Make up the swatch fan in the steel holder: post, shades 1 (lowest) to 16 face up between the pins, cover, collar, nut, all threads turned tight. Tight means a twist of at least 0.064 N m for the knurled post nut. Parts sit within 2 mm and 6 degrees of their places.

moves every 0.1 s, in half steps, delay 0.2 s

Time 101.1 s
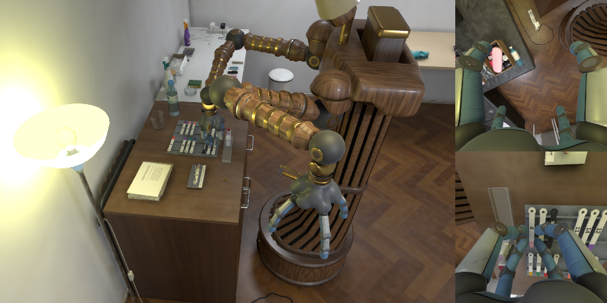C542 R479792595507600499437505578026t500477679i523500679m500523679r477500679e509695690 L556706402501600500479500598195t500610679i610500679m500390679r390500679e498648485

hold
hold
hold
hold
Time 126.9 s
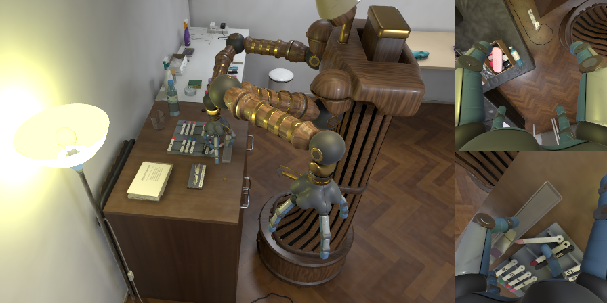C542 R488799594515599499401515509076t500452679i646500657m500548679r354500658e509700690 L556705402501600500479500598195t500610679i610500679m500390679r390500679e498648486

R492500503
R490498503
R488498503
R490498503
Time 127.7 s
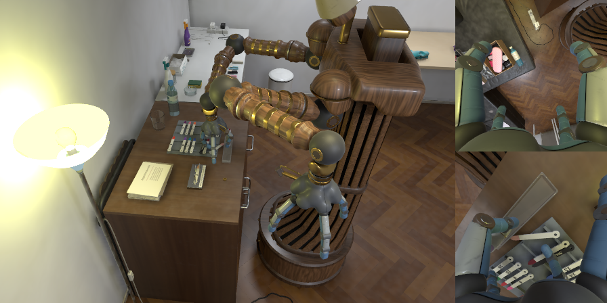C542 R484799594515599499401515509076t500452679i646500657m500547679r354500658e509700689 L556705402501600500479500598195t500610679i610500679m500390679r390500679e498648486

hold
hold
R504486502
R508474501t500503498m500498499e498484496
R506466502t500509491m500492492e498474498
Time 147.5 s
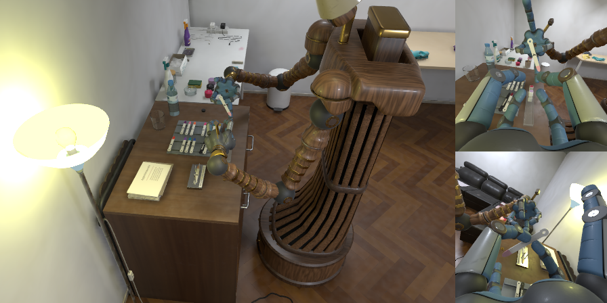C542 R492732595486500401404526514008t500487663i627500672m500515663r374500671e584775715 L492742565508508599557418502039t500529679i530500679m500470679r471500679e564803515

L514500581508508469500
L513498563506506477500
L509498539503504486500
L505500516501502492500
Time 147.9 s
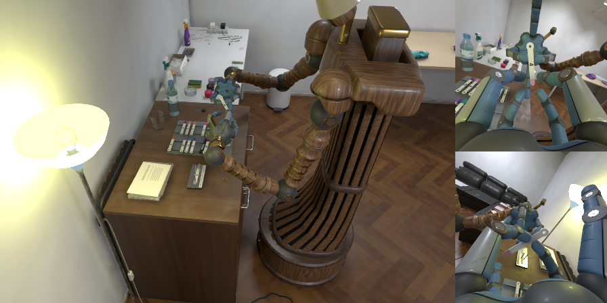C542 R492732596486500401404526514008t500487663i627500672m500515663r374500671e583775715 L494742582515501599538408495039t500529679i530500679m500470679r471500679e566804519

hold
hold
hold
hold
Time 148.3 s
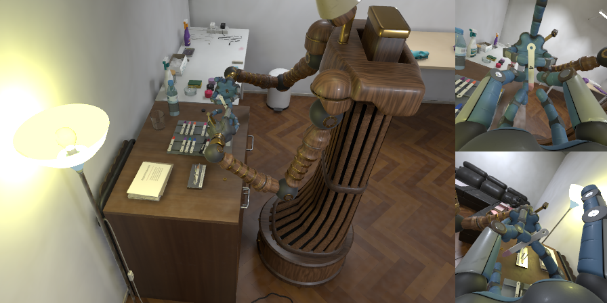C542 R492732595486500401404526513008t500487663i627500672m500515663r374500671e583775715 L495742585517499599533406494039t500529679i530500679m500470679r471500679e567804520

R502500498 L500498496
R502500496 L500498494
R502500496
L502500498
hold
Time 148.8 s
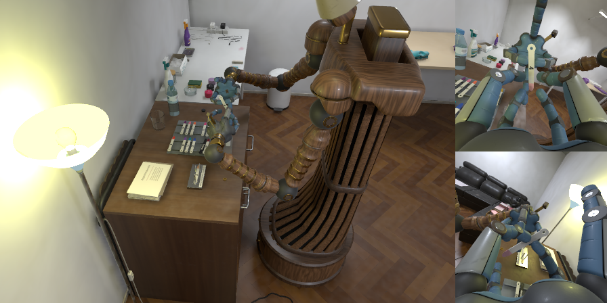C542 R492733595486500401404526513008t500487663i627500672m500515663r374500671e583775714 L495742585517499599533406494039t500529679i530500679m500470679r471500679e567804520

hold
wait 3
L505498514502500502500
L508498527504500502500
L508500529
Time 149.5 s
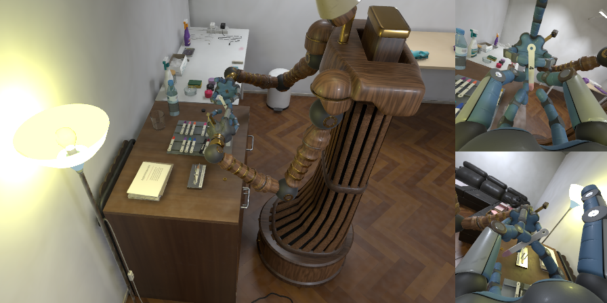C542 R492733595486500401404526513008t500487663i627500672m500515663r374500671e583775714 L495742585517499599534406494039t500529679i530500679m500470679r471500679e567804520

L508500523
L506498520
L505498514
L504498506
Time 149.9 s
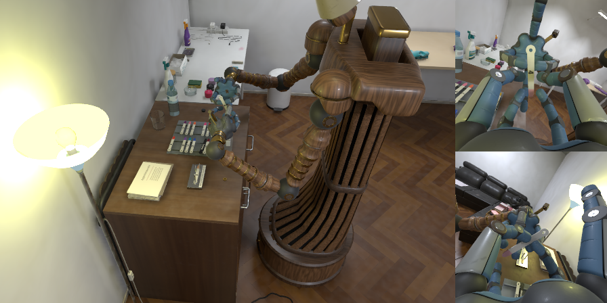C542 R492733595486500401404526513008t500487663i627500672m500515663r374500671e583775714 L496742592517498599534406492039t500529679i530500679m500470679r471500679e569804521

hold
hold
Lt500497500i497500500m500503500r503500500
Lt500495500i495500500m500505500r505500500
Lt500495500i495500500m500505500r505500500
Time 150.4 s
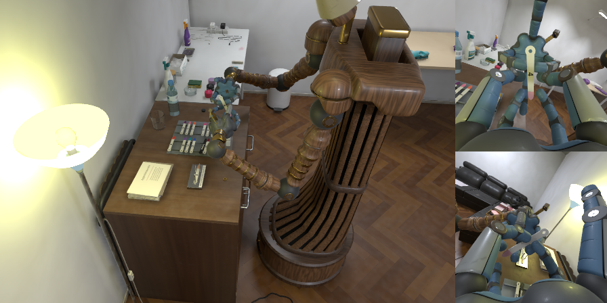C542 R492733595486500401404526513008t500487663i627500672m500515663r374500671e583775714 L497742593517498599534406492039t500529679i530500679m500470679r471500679e569804521

Lt500495500i494500500m500506500r506500500
Lt500495500i494500500m500506500r506500500
Lt500495500i494500500m500506500r506500500
Lt500497500i499500499m500501499r501500499
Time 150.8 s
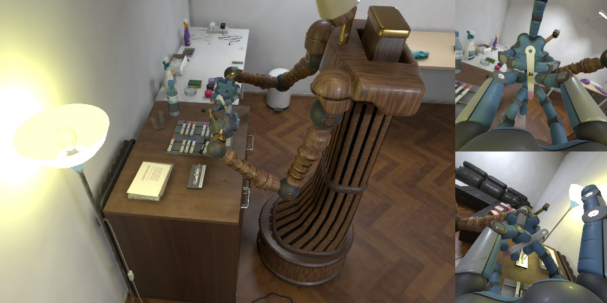C542 R492733595486500401404526513008t500487663i627500672m500515663r374500671e583775714 L497742593517498599534406492028t500524679i524500679m500476679r476500679e569804521

Lt500497498i494500497m500506497r506500497
Lt500495496i489501494m500510494r510500494
Lm499510495
Lt500495497r507498496
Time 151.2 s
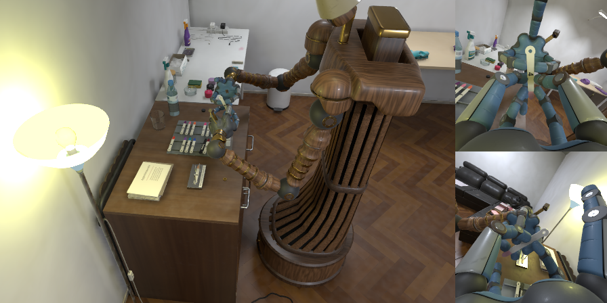C542 R492733595486500401404526513008t500487663i627500672m500515663r374500671e583775714 L497742593517498599534406492023t500521679i522499679m500478679r479500679e569804521

Li492503496m497506497r505496498
hold
Li493504496
hold
Rt500502498
R504498498t500501499m500499499 Li493505497m496506497r506495497
Rt500499500m500501500
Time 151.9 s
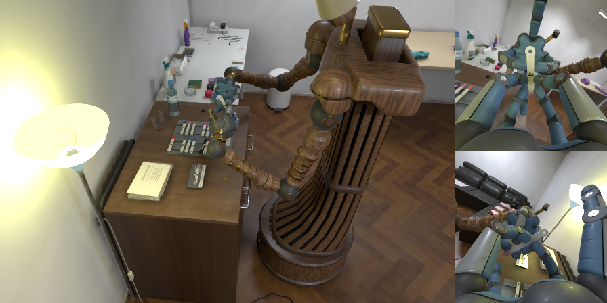C542 R492733595486500401404526513008t500487663i627500672m500515663r374500671e583775714 L497742593517498599534406492019t500520678i519498678m502481678r481502678e569804521

Rt500498500m500502500
Rt500497500m500502500
Rt500497500m500503500 Li492506496m495506497r506495497
Rt500493500i508500495m500507500r492500495
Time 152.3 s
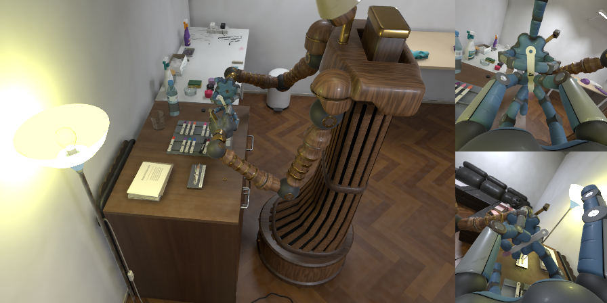C542 R492733595486500401404526513010t500486663i627500672m500516663r374500671e583775714 L497742593517498599534406492020t500520678i520499678m502481678r481501678e569804521

Rt500489500i513500491m500511500r488500492
Ri514500490r488500492
Ri511500491m500505501r490500493
R502498500500498500500i507500494r492500494
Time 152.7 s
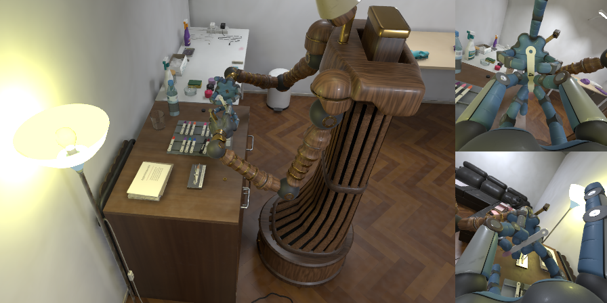C542 R492733595486500401404526513025t500478663i633500668m500522662r367500667e583775714 L497742593517498599534406492020t500520678i520499678m501481678r481501678e569804521

R505498510
R506498524r497500497
R507498538i501500499 L502498500m494506497r506494497
R508500548
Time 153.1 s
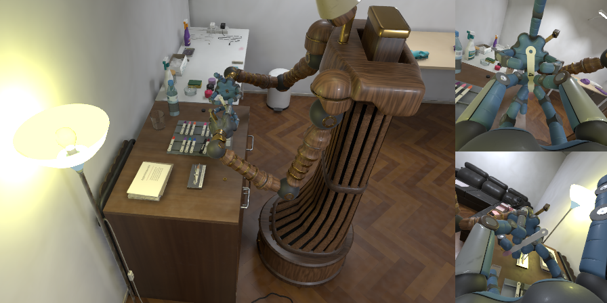C542 R493732597487500401404526513035t500473663i645500659m500527663r356500659e585775715 L496742593517498599534406492020t500520678i520499678m501481678r481501678e569804521

R507498534i501500499r499500499e517496509
R503498512 L502500498
R503498508508498499500
R504498520514496497500
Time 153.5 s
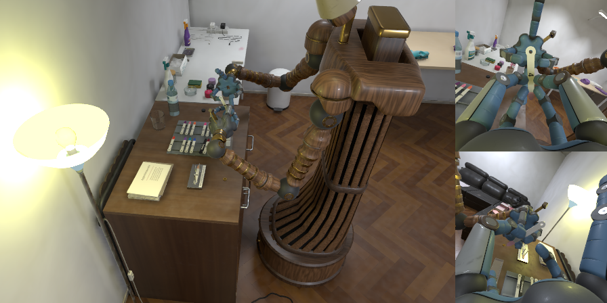C542 R494732605487500401404526513035t500473663i646500658m500527663r355500658e589775716 L497742593517498599534406492020t500520678i520499678m501480678r481501678e569804521

R507496540524496494500
R508496554531494492500
R509496558533494489500e482398572
R507496558535496489500e483396566
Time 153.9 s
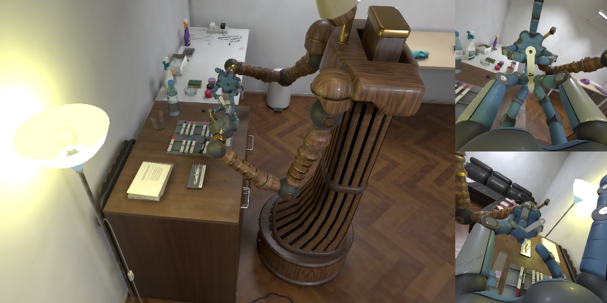C542 R494733610489510401405527514035t500473663i646500657m500527663r354500658e587767723 L496742593517498599534406492020t500520678i520499678m501480678r481501678e569804521

R507498558535498489500e486400555
R506500556535498489500
R504504556535500489500
R502508556535502489500
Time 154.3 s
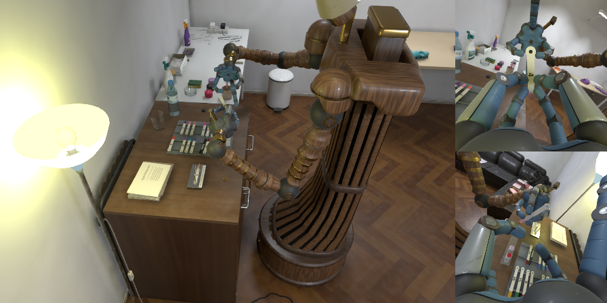C542 R496733624493536407407531519035t500473663i646500657m500527663r354500657e585745737 L496742593517498599534406492020t500520678i520499678m501480678r481501678e569804521

R500512556535504489500
R500512554535506489500e494408525
R498516552535506489500e489408519
R496518552535508489500
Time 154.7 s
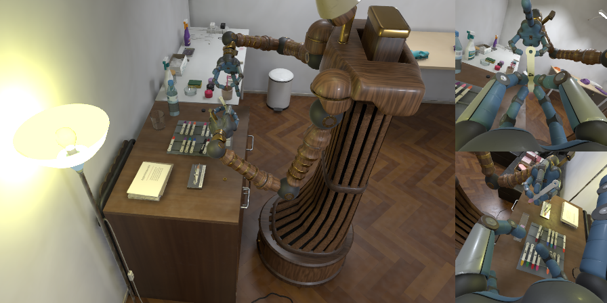C542 R496736638496559420410533529035t500473663i646500657m500527663r354500657e584726745 L496742593517498599534406492020t500520678i520499678m501480678r481501678e569804521

R496520550535508491500
R496522548535510491500
R494524549535512491500
R494524549536512493500e484426499
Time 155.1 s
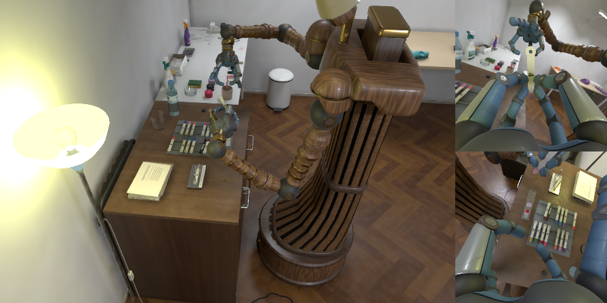C542 R496741650498578438415531542035t500473663i646500657m500527663r354500657e583708748 L496742593517498599534406492020t500520678i520499678m501480678r481501678e569804521

R494526549536512493500
R494526549534514493500
R494524547534516495500
R494524549534516497500
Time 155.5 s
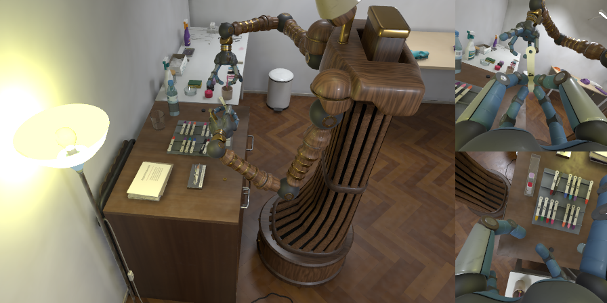C542 R494747663499592461421524557035t500473663i646500657m500527663r354500657e580693749 L497742593517498599534406492020t500520678i520499678m501480678r481501678e569805521

R494526549534518497500e481448489
R494526547532518498500e473450484
R495520539528514498500
R496514528520510498500
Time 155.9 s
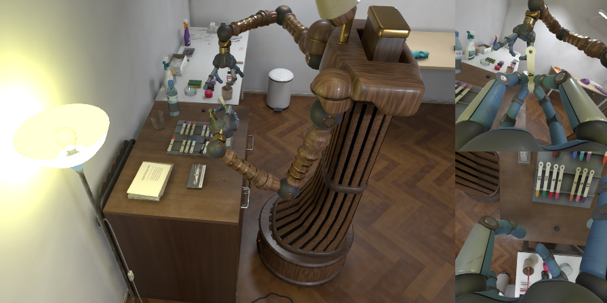C542 R492754675499599484430511571035t500473663i646500657m500527663r354500657e577682747 L496742593517498599534406492020t500520678i520499678m501480678r481501678e569804521

R499506514512506501500
R500500504
hold
R502498496500500500500
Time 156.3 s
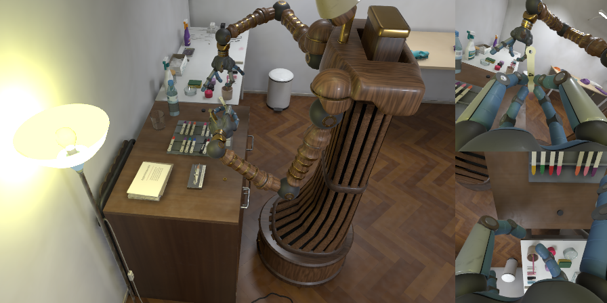C542 R491758682500600500437500578035t500473663i646500657m500527663r354500657e574676745 L496742593517498599534406492020t500520678i520499678m501480678r481501678e569804521

R502498496
hold
hold
hold
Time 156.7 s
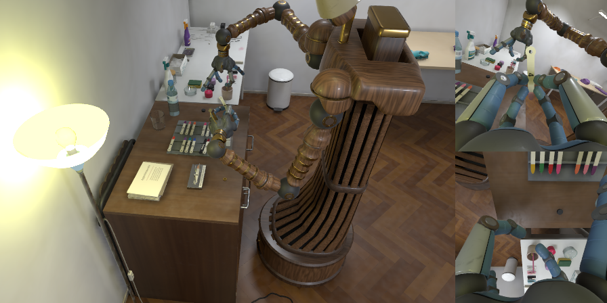C542 R491758683500600500437500578035t500473663i646500657m500527663r354500657e574676745 L496742593517498599534406492020t500520678i520499678m501480678r481501678e569804521

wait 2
R502498496 L502498498
L502496500
L502494500
L500492500498502500500
L500492502
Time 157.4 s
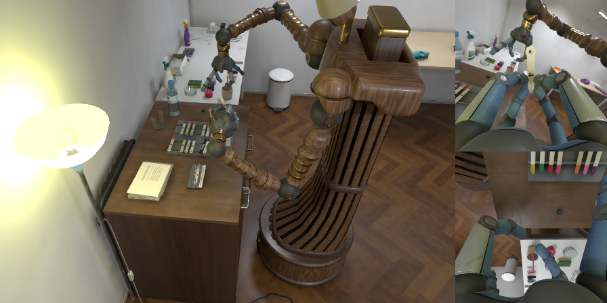C542 R491758682500600500437500578035t500473663i646500657m500527663r354500657e574676745 L496742593517498599534406492020t500520678i520499678m501480678r481501678e569804521

L500490504498502500500
L500488504496502502500
L500486506496502502500
L500486506496504500500e471494494
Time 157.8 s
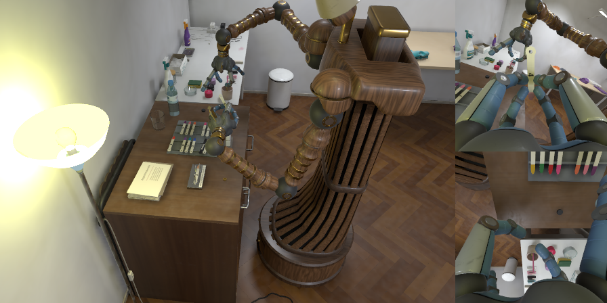C542 R491758682500600500437500578035t500473663i646500657m500527663r354500657e574676745 L496740594518500598534406493020t500520678i520499678m501480678r481501678e567804521

L500484506496504500500e467492493
L500484506494504502500e465490495
L501484508494506502500e464488497
L501482508494506502500e462486497
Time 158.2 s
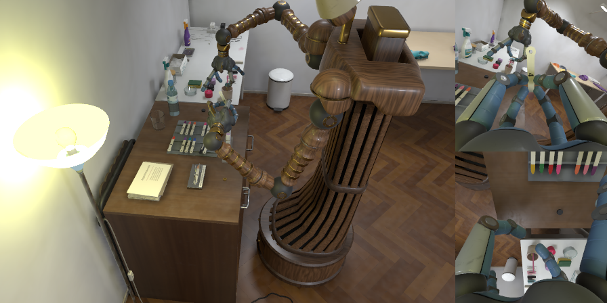C542 R491758682500600500437500578035t500473663i646500657m500527663r354500657e574676745 L496737596521503598535406496020t500520678i520499678m501480678r481501678e561802521

L501482508494506502500e461484495
L501482508492508503500e459482493
L500482506492508503500e455482493
L501482508492510503500e453480494
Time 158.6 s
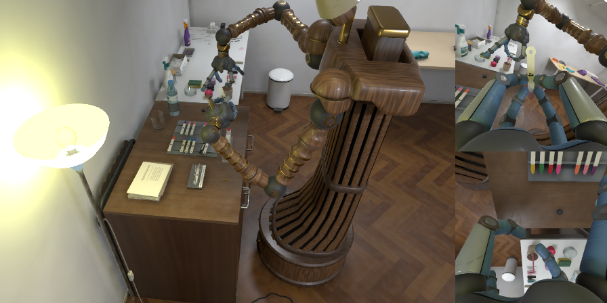C542 R491758682500600500437500578035t500473663i646500657m500527663r354500657e574676745 L496734599526509596536407499020t500520678i520499678m501480678r481501678e554800520

L503482508492510503500e453478494
L503482508492510503500e451474494
L503484508490512505500e449474492
L503484508490514505500e447470492
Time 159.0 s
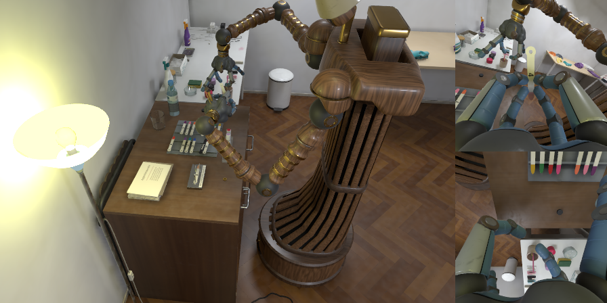C542 R491758682500600500437500578035t500473663i646500657m500527663r354500657e574676745 L496730601533516593538408502020t500520678i520499678m501480678r481501678e544795518

L503484508490514505500e447466492
L503484508490516505500e447464492
L502486506490518507500e447462492
L502488506490518507500e447460492
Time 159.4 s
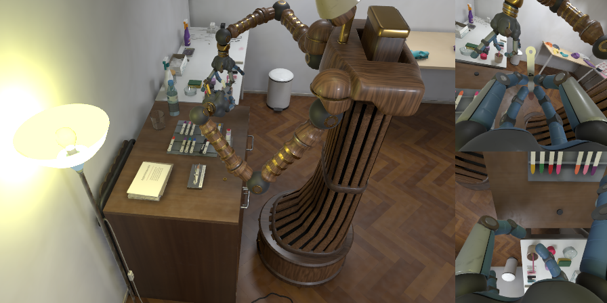C542 R491758682500600500437500578035t500473663i646500657m500527663r354500657e574676745 L496728603542524588542409505020t500520678i520499678m501480678r481501678e533789517

L502488506489518507500e447458494
L502488506489520509500e446454496
L504488506491522509500e446450496
L502490506491524509500e448448498
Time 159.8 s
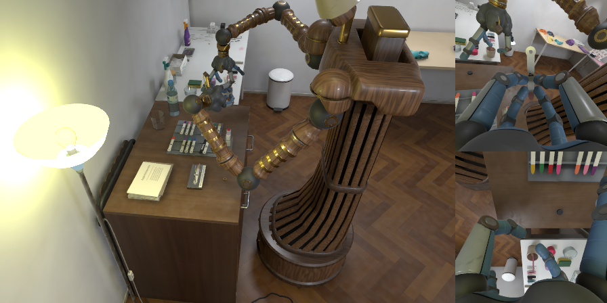C542 R491758682500600500437500578035t500473663i646500657m500527663r354500657e574676745 L497725605552533578547412506020t500520678i520499678m501480678r481501678e522781515

L502490504489526511500e448446500
L504490504489526511500e448442504
L504492504491528513500e452442504
L504494504491528513500e454438504
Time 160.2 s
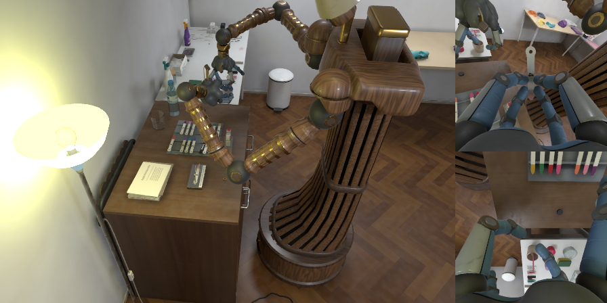C542 R491758682500600500437500578035t500473663i646500657m500527663r354500657e574676745 L497724606563544564555416503020t500520678i520499678m501480678r481501678e510770515

L502494504491528513500e456436501
L502494502493528513500e458436497
L502496502495526512500e459434493
L502498500495524512500e463432491
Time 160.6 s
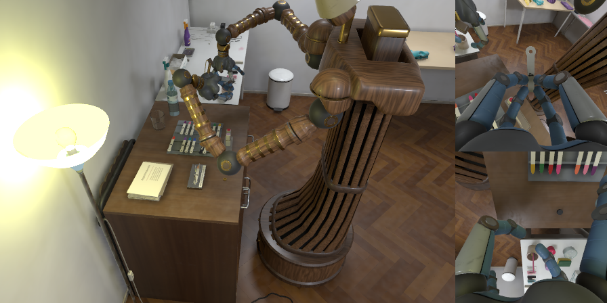C542 R491758682500600500437500578035t500473663i646500657m500527663r354500657e574676745 L498723607571555544563422494020t500520678i520499678m501480678r481501678e498753515

L502498500495526512500e465430495
L504496500495526512500e468428499
L504498500497524512500e470428498
L502498500497524512500e474428498
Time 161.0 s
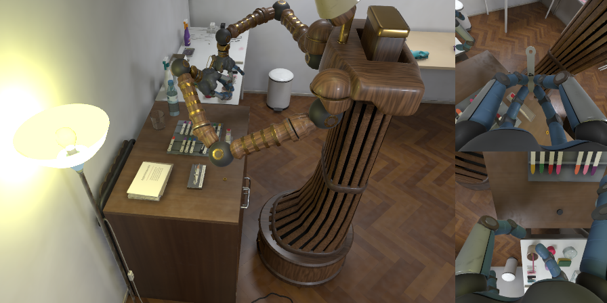C542 R491758682500600500437500578035t500473663i646500657m500527663r354500657e574676745 L498723607573562529567427485020t500520678i520499678m501480678r481501678e492742514

L502498500499524512500e474424502
L502498500499526512500e478424504
L502500498499526514500e481424508
L502500498499528514500e485428509
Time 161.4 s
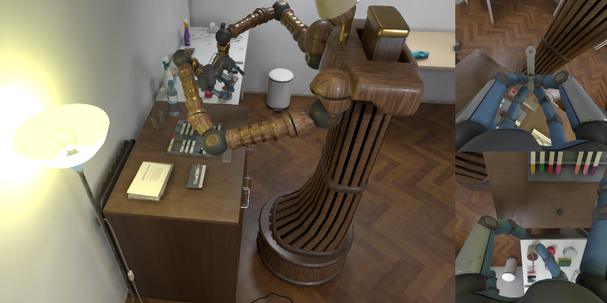C542 R491758682500600500437500578035t500473663i646500657m500527663r354500657e574676745 L498724607571569514569433473020t500520678i520499678m501480678r481501678e486726513

L502502498501530514500e487428513
L502502498501532516500e489422515
L500502498503534518500e491422519
L500502498506540520500e496430520
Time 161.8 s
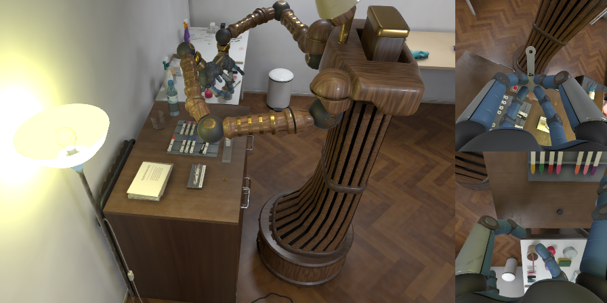C542 R491758682500600500437500578035t500473663i646500657m500527663r354500657e574676745 L498724606565576498568440458020t500520678i520499678m501480678r481501678e483710514

Re494502498 L500504496506544522500e498434522
L500508494508546523500e500444520
L497510492512550523500e501464512
R502496498 L495510490514552521500e501480508
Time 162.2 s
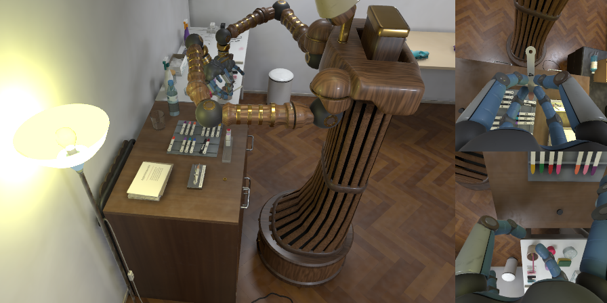C542 R491758682500600500437500578035t500473663i646500657m500527663r354500657e574676745 L496727605547586481557454432020t500520678i520499678m501480678r481501678e481691518

L495514488516552521500e500496500
L495516486520550521500
L493516485521548518500
L491518483521546514500e500542474
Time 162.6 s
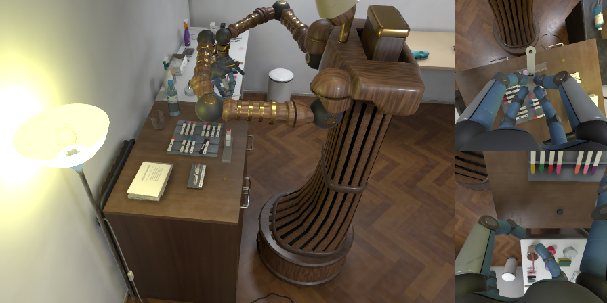C542 R491758682500600500437500578035t500473663i646500657m500527663r354500657e574675745 L494730604527594478535469411020t500520678i520499678m501480678r481501678e482688519

Re494506498 L490520479521544512500e502556470
L490522479519540509500e503560468
Re494500498 L490520477519534507500e505558463
L490518477517530507500e509552459
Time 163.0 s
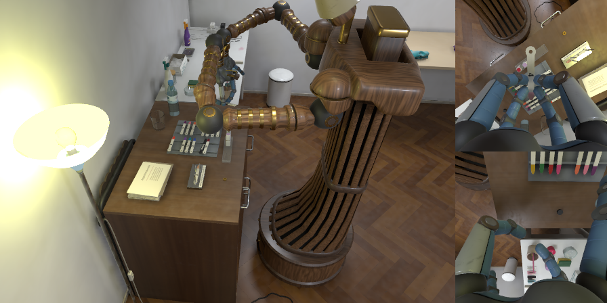C542 R491758682500600500437500578035t500473663i646500657m500527663r354500657e574676745 L491735600510599488500488401020t500520678i520499678m501480678r481501678e482699510

L490518475516528505500e511532455
L490520473514528503500e512522447
L488516473514524503500e514518445
L490516473512522501500e514516449
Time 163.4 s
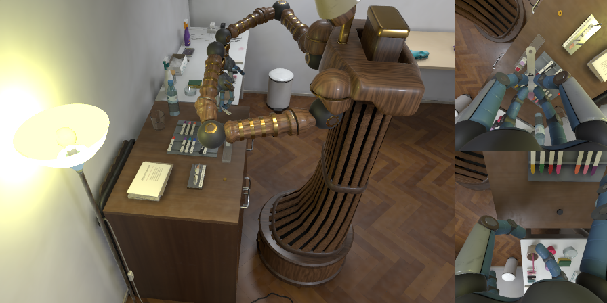C542 R491758682500600500437500578035t500473663i646500657m500527663r354500657e574676745 L488739596505600498480499402020t500520678i520499678m501480678r481501678e484707502

L490516473512522501500e515512455
L490516473510520499500e515512457
L490514473510516499500e517514455
L492512473508516499500e515512463
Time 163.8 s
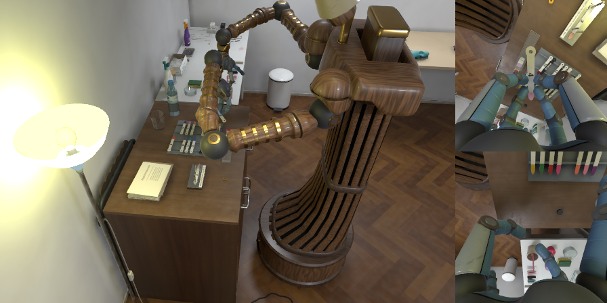C542 R491758682500600500437500578035t500473663i646500657m500527663r354500657e574676745 L485743591505600507463508407020t500520678i520499678m501480678r481501678e487710490

L492510475508514499500e515510463
L492510477508512499500e515510465
L494510476506512500500e514508471
L494508478504512500500e512508473
